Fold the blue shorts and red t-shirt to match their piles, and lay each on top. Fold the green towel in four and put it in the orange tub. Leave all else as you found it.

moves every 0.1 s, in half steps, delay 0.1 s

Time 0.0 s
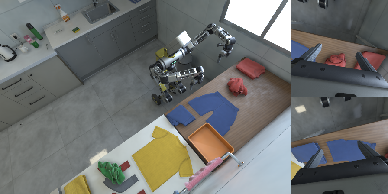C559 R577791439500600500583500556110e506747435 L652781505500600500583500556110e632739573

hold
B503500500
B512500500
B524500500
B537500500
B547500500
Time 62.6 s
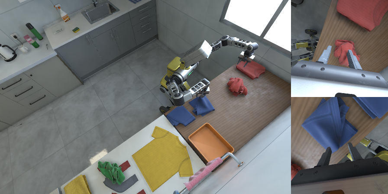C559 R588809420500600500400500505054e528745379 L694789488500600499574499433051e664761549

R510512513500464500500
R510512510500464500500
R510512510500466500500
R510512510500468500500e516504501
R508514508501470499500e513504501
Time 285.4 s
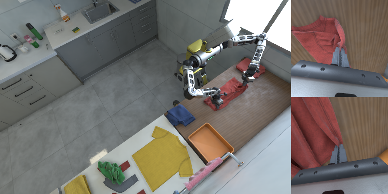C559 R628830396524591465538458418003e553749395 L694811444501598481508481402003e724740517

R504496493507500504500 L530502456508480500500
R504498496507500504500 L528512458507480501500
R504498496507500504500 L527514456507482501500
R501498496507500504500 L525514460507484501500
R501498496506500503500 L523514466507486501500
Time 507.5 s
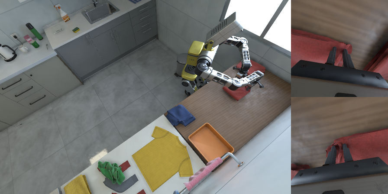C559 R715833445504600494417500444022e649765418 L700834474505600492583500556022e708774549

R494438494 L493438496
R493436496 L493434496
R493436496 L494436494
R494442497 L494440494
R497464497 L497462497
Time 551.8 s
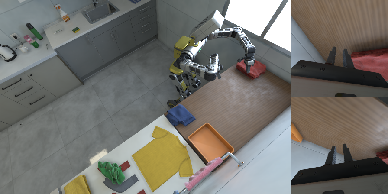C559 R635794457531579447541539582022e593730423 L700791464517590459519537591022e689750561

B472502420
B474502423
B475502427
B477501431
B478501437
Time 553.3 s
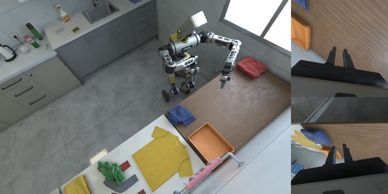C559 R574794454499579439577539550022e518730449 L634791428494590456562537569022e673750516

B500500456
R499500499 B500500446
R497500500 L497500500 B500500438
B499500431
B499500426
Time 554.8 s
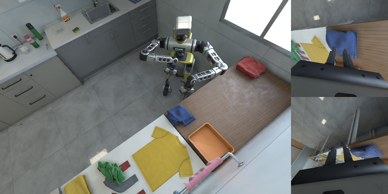C559 R510794463462579452592539491022e463730493 L541791406469590469591537516022e625750450

R503500500 L504500499 B501500493
B505500488
B511500475
L494502500 B517499461
B521499449
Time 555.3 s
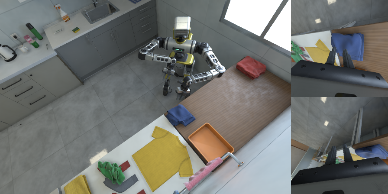C559 R504794464459579455591539485022e459730497 L531791404466590472592538510022e619750444

R497500500 B525499439
B528498432
B530498427
L497500500 B531498425
B531498425
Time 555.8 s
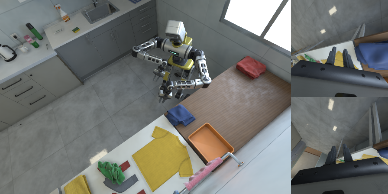C559 R477794466449579467584539463022e443730508 L488791401461590481592537487022e586750420

B530498428
B528498433
B525498441
B520499451
B515500462
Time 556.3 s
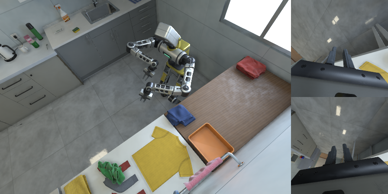C559 R451794474442579480573539443022e428730525 L446791409457590491586537464022e544750402

L503498500 B510500475
L504498499 B505500488
R501500499
hold
L501500499
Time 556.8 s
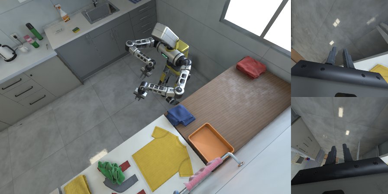C559 R446794477441579484569539439022e425730531 L437791413457590494583537459022e530750399

hold
hold
L511496486503496500503
L525490472506490500509
L534488460511486500500
L538486456513484501506
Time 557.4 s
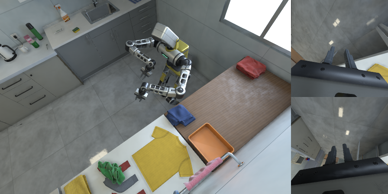C559 R446794477441579484569539439022e425730531 L440790409457590494585538463031e533750398

L541484450511482500500
L544482448513482499507
L548482443514480500500
L549484442514478500504
L551484443513478499500e545492494
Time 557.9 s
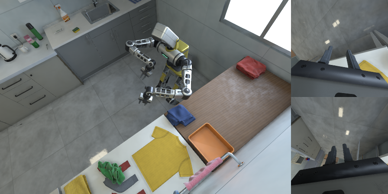C559 R446794477441579484569539439022e425730531 L451786396457590498589542482044e545750396

L551484443510478499500e541492499
L549484445508478500500e538492499
L548486446506478500500
L549488450503478500500
L555490453501478499500
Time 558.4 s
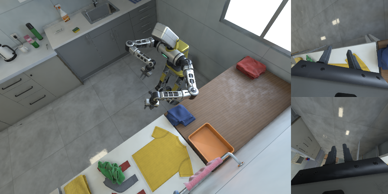C559 R446794477441579484569539439022e425730530 L463782382458591498591542503048e557748395

L559490455501476499500
L562490455500474500500
L566490456500472500500
L569492456500472500500
L568492460500472500500
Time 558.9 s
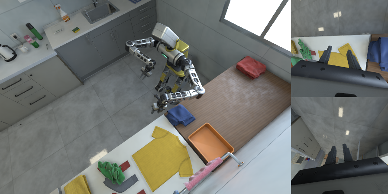C559 R446794477441579484569539439022e425730530 L479779370459591490587542524048e569748396

L565494463499474499500
L561494467499476499500
L554494472500478500500
L542494477500482500500
L531496483500488500500
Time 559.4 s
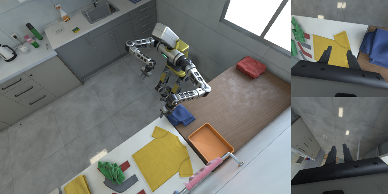C559 R446794477441579484569539439022e425730530 L498777359463591479578542546048e581748399

L518498490500494500500
hold
hold
hold
B501500500
B505500500
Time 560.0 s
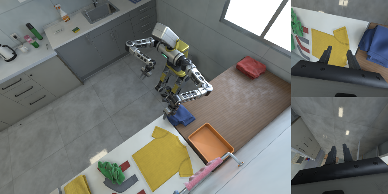C559 R446794477441579484569539439022e425730530 L502776357465591477575542550048e583748400

B511500500
B518500500
B524500500
B530500499
B535500499
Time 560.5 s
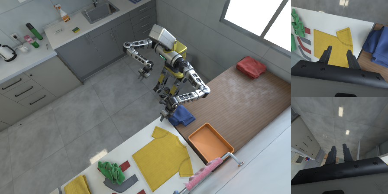C559 R440794473441579484569539439022e419730526 L497776352465591477575542550048e578748396

B540500499
B545500500
B550500499
B554500499
B558500499
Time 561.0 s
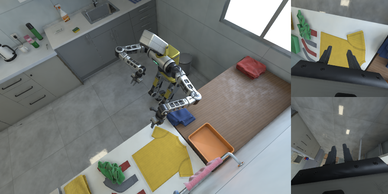C559 R419794459441579484569539439022e401730513 L475776338464591477576542550048e559748383

B562500499
B565500499
B567500499
B570500499
B572500499
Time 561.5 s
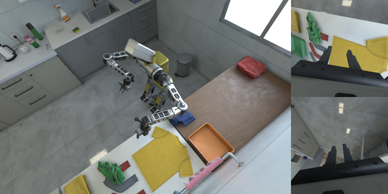C559 R391794439441579484568539438022e373730494 L446776318464591477576542550048e531748363

B573500499
B573500499
B573500498
B573500498
B573500499
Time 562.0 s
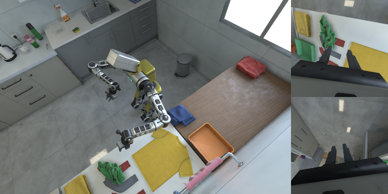C559 R361794419441579485568539438022e341730472 L416776297464591477576542549048e498748340

B572500499
B570499499
B567499499
B564500499
B561500499
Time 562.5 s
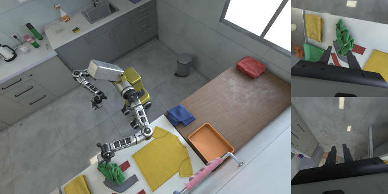C559 R326794395441579485568539438022e309730451 L381776274464591477576542549048e465748318

B558500499
B554500499
B549500499
B544500499
B540500499
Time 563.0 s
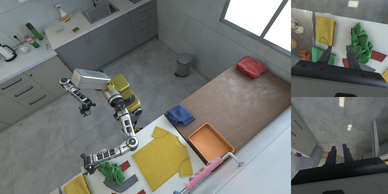C559 R302794379441579485568539437022e284730434 L356777257464591478576542549048e440748300

B535500500
B529500500
B522500500
B517500499
B511500499
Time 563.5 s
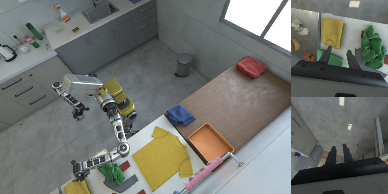C559 R289794370441579485568539437022e270730424 L343777248464591478577542549048e425748290

hold
hold
hold
hold
hold
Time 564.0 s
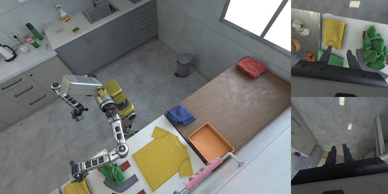C559 R287794369441579485567539437022e267730423 L341776247464591478577542548048e422748289

L510506507497494494500
L520512514494488489496
L528516520492482486500
L534520523492478483497
L537522525492476480500
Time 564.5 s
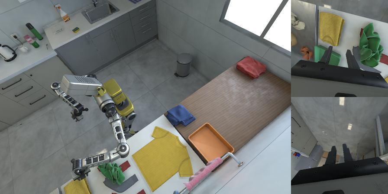C559 R287794369441579485567539437022e267730422 L345779250474592470575538554041e424748289

L538522527490476479496
L541524530490476479500
L541524530492476480500
L540526528492480483500
L540528528493482484497
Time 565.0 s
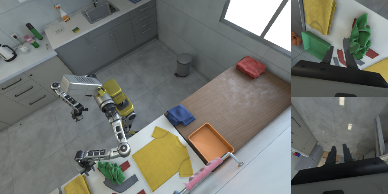C559 R287794369441579485567539437022e267730422 L356785258499591459567531567037e426749290

L537528525496486487500
L534530523497492492500
L531534520
L530540518
L531546514
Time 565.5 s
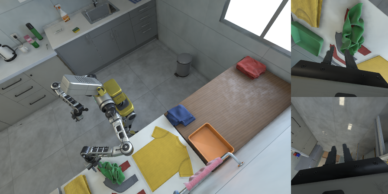C559 R287794369441579485567539437022e267730422 L365794264510589456564528572034e431750292

L534550511500500500500
L533550510
L528546508
L523540506
L518530504
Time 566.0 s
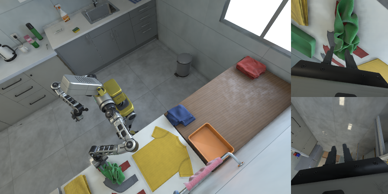C559 R287794369441579485567539437022e267730422 L373807267510589456564528572034e439749297

L511516503
hold
hold
hold
L501508496
L501516490
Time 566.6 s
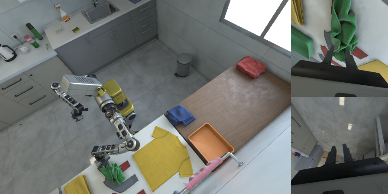C559 R287794369441579485567539437022e267730422 L375810267510589456564528572034e441748298

L503522489
L503526486
L503528486
L503530486
L503528486
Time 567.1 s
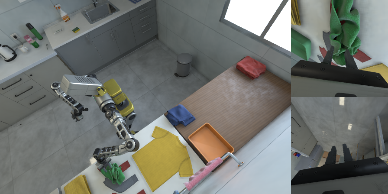C559 R287794369441579485567539437022e267730422 L376817264510589456564528572034e440749298

L503526486
L503520489
L503516492
hold
hold
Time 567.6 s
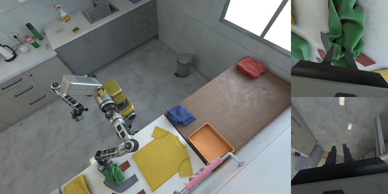C559 R287794369441579485567539437022e267730422 L377823261510589456564528572034e438749297

L500500500
L500500500500500500491
hold
hold
hold
L500500500500500500492
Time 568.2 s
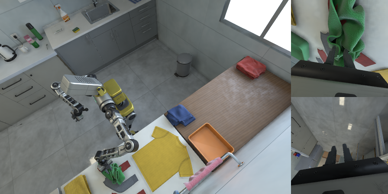C559 R287794369441579485567539437022e267730422 L377823261510589456564528572025e438749297

hold
hold
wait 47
L500500500500500500491
hold
hold
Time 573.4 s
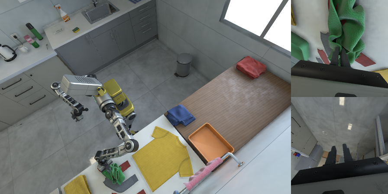C559 R287794369441579485567539437022e267730422 L377823261510589456564528572007e438749297

hold
L500500500500500500495
hold
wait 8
L500484500
L499466501
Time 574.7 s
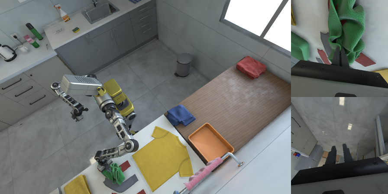C559 R287794369441579485567539437022e267730422 L377823261510589456564528572003e438749297

L500454503
L500448503
L499442501
L499440501
L499438501
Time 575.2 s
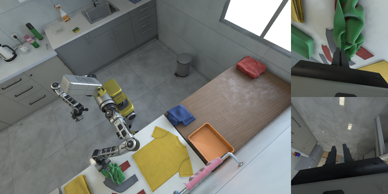C559 R287794369441579485567539437022e267730422 L377812261510589456564528572003e441748299

L500438503
L500436503
L499436501499502499500e500504497
L499434501500506497500e499506496
L499432501500510497500e496504496
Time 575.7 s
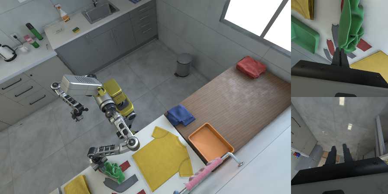C559 R287794369441579485567539437022e267730422 L376793262510589456564528571003e442747299

L499430501499512499500
L499430501499512499500
L499430501500514497500
L497430500500514497500
L497430500499516499500
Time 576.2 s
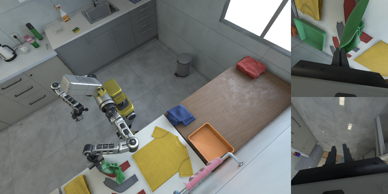C559 R287794369441579485567539437022e267730422 L376774262507589455572527564003e440748298

L499436501497514497500
L499454501497510497500
L500474500497506500500
L500484500497504500500
L500486500497504500500e500494500
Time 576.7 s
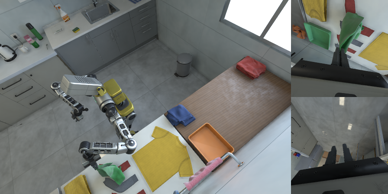C559 R287794369441579485567539437022e267730422 L376760263503588453579527555003e437747296

L500486500497504500500e497498500
L500484500497504500500e499500501
L499484501497504500500e499500501
Re499498501 L499484501497504500500e506480506
L500484500497506500500e500490503
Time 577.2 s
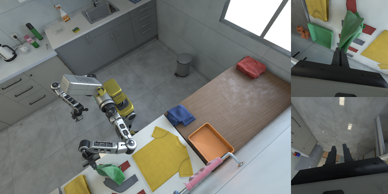C559 R287794369441579485567539437022e267729422 L376756263501587450580529552003e436746295

Re501502501 L499460501492512500500e514458514
L497430503483520500500e527428530
L493404504475526500500e537406542
L486394508470530501500e535400549
L487420507476524501500e527432544
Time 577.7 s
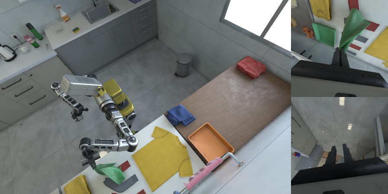C559 R287794369441579486567539437022e267730422 L377746262496583444584533542003e441737300

L497452500483516503500e523466534
L499474499e513482518
L499490501496504501500e506492508
L500500500e503502503
hold
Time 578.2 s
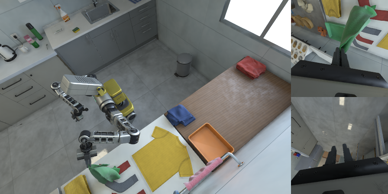C559 R287794369441579485567539437022e267730422 L375734264488574434589538527003e446726308

hold
hold
hold
L500500500500500500500
hold
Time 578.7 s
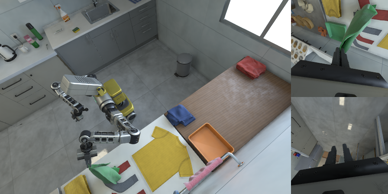C559 R287794369441579485567539437022e267730422 L375734264487574434589538526003e446726308

hold
hold
R501498499497498494500 L499482501496502501500
R501496499493496487503 L499466501492504500500
R500494497492494483500 L499454504486506500500
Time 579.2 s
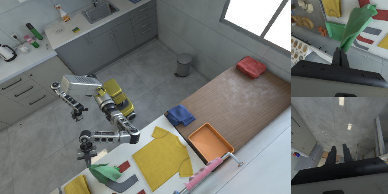C559 R287794369441579485568539437022e267730423 L375734264487574434589538526003e446726308

R500492497492494480500 L499446504484508501500
R501492496489494477500 L499440504484508501500
R503492497487492476500 L499438504483508500500
R501490496487492476500 L496436504482510501500
R501488496487492473504 L497436503482510501500
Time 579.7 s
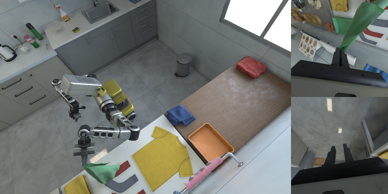C559 R287792368459587473577517439025e263732436 L375718265482564425590542514003e446720312

R503488494487490470500 L497440503483508500500
R503486494484490470500 L496444504484508499500
R503486494484490470500 L496446504484508499500
R503486497486490469503 L494448503483508497500
R503484497484490467500 L494448503484508496500
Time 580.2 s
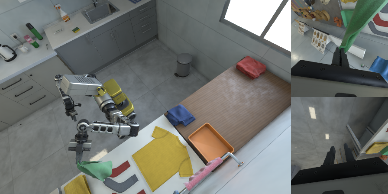C559 R288788366486590459583488446029e260738452 L374702266476552418590543500003e446714316

R501482496484490467500 L494448503484510496500
R503484494484490467500 L493448504484510496500
R504484496484490470503 L492450503484508496500
R503482497484492470500 L492452503486508497500
R501480496486492469500 L493454501486508497500
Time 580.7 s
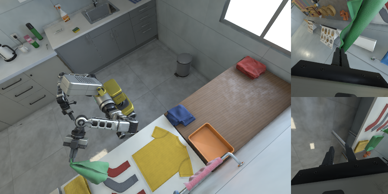C559 R289784365517583447580457458035e261745464 L372688266471541414592538488003e445709319

R501482496486490469500 L493460501486508497500
R503484497486490472503 L493466501489508497500
R501482499486492475500 L494470503490506499500
R501482499487492476500 L497476503493504499500
R501484499489494477500 L499488501496502499500
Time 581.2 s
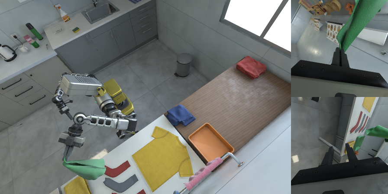C559 R289779365542567439567432471038e262753469 L370678267466532412591534478003e444706321

R501486499489494477500
R501488499492494480500
R500490497492494483503
R501490499493494487500e501510501
R500492500494496489500e501504504
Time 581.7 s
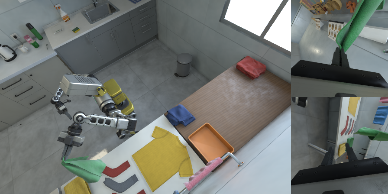C559 R290775364558552437554418482041e262758470 L370676267466531411591533476003e444706321

hold
hold
hold
hold
hold
